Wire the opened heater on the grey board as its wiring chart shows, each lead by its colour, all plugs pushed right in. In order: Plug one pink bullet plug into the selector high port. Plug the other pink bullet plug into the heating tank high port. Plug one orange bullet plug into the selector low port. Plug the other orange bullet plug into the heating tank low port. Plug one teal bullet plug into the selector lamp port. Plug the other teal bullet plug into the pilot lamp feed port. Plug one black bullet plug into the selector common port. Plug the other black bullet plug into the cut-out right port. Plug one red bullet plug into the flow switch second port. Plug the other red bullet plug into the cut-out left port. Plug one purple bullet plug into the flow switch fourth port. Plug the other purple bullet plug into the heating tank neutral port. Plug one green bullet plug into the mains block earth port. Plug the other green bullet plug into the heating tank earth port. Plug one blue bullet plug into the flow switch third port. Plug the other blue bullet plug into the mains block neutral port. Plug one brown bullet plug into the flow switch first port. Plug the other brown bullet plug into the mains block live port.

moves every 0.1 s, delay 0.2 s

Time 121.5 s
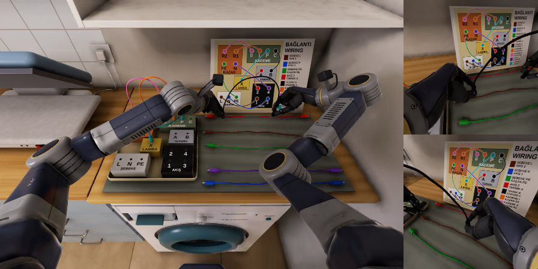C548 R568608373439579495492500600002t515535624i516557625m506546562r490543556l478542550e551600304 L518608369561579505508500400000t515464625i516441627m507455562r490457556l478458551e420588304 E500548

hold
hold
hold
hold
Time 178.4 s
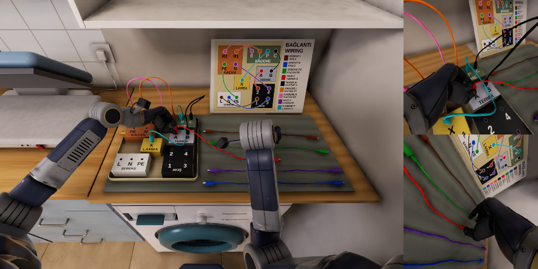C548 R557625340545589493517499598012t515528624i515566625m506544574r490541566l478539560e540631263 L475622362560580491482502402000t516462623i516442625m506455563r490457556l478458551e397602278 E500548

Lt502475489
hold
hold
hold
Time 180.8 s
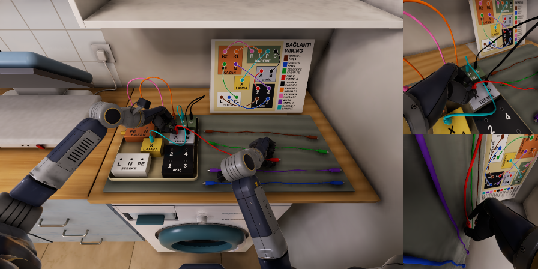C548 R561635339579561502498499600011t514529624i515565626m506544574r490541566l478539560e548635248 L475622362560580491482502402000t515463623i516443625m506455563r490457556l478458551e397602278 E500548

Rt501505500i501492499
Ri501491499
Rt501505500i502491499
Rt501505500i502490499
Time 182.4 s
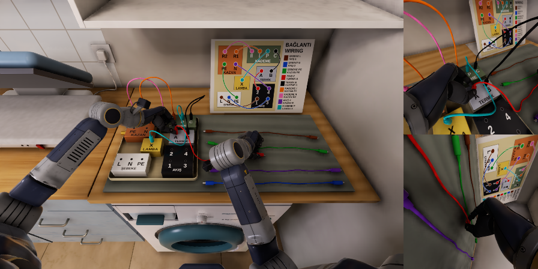C548 R547632343567574501500498600000t515538624i518559627m506544568r490540560l479539554e543634256 L475622362560580491482502402000t516463623i516443625m506455563r490457556l478458551e397602278 E500548

R474487497502502519500m500500497r500501498e485494509
R477486495501502519500
R479485493501501519500
R482485492502502519500t503514496m500501499r499501499l500501499
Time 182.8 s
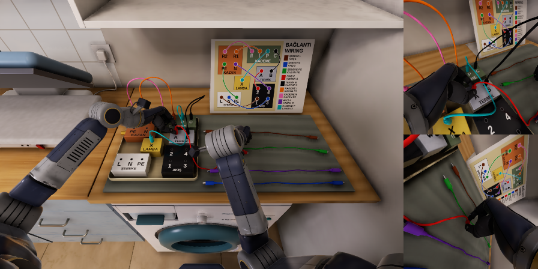C548 R533627343543590502504496600000t514537624i517559627m506544564r490541557l479540552e536631262 L475622362560580491482502402000t516463623i516443625m506455563r490457556l478458551e397602278 E500548

R485485491502502519500
R487485491501502519500
R488485492501502519500i501485495r500501499l500501499
R489485493501502518500
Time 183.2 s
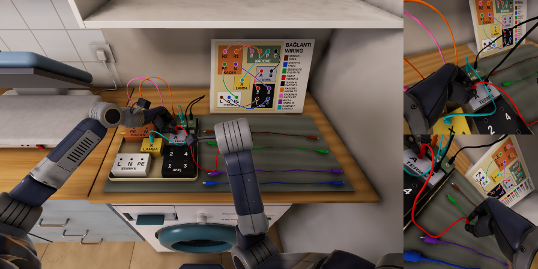C548 R524620339515599503507495600000t515536625i517558627m506545563r490542556l478541551e532629264 L475622362560580491482502402000t515463623i516443625m506455563r490457556l478458551e397602278 E500548

R491484494501502518500
R493485496501501519500
R494486498502501519500
R495486500502502519500
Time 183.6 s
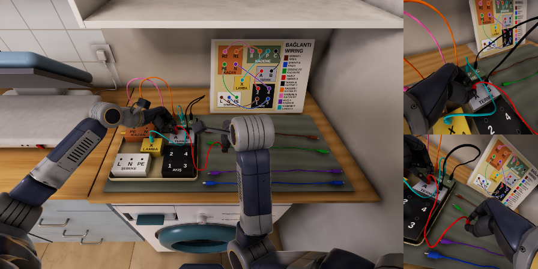C548 R517614337487599505511496599000t515536625i516558627m506545563r490543556l478542551e530628265 L475622362560580491482502402000t516463623i516443625m506455563r490457556l478458551e397602278 E500548

R496486502501502519500
R496488505501502518500
R496489507502502518500
R496491507502502517500
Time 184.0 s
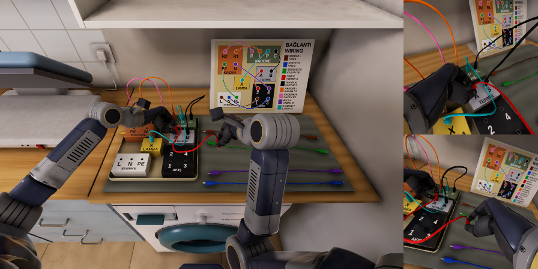C548 R514607338459591508515498599000t515536625i516558627m506545563r490543556l478542551e528627266 L475622362560580491482502402000t516463623i516443625m506455563r490457556l478458551e397602278 E500548

R496493506501502514500
R497496503500501508500
hold
hold
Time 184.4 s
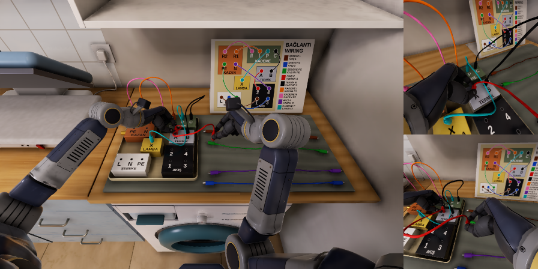C548 R511603341440579511518500598000t515536625i516558627m506545563r490543556l478542551e528627266 L475622362560580491482502402000t515463623i516443625m506455563r490457556l478458551e397602278 E500548

hold
hold
hold
hold
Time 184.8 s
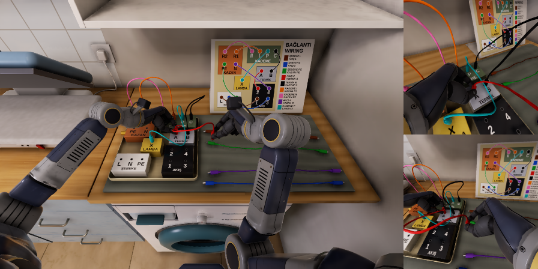C548 R511603341439579511518500598000t515536625i516558627m506545563r490543556l478542551e528627266 L475622362560580491482502402000t516463623i516443625m506455563r490457556l478458551e397602278 E500548

hold
hold
hold
hold
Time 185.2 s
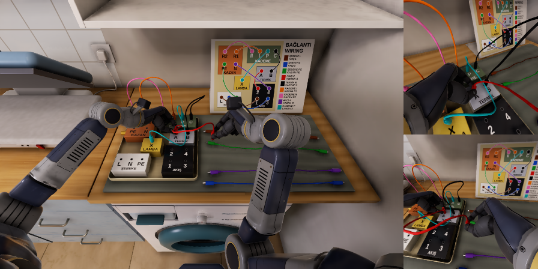C548 R511603341439579511518500598000t515536625i516558627m506545563r490543556l478542551e528627266 L475622362560580491482502402000t516463623i516443625m506455563r490457556l478458551e397602278 E500548

hold
hold
hold
hold
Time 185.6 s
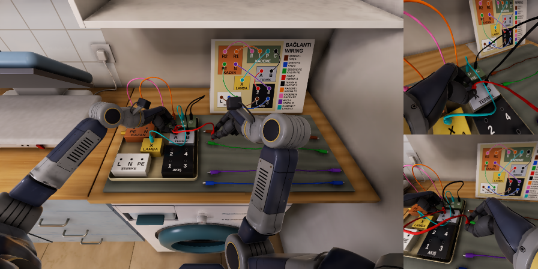C548 R511603341439579511518500598000t515536625i516558627m506545563r490543556l478542551e528627266 L475622362560580491482502402000t516463623i516443625m506455563r490457556l478458551e397602278 E500548

hold
L501499499
hold
hold
hold
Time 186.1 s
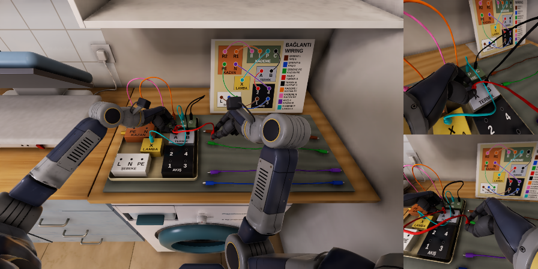C548 R511603341439579511518500598000t515536625i516558627m506545563r490543556l478542551e528627266 L475622362560580491482502402000t515463623i516443625m506455563r490457556l478458551e397602278 E500548

hold
R492501499t503517494i503484494 L501500499t501486495i503515494
R482504500i503483494 Lt501500500i500501500
R471505502501500499500 Lt500501500i500499500
R464505503 Lt500502500i499497500
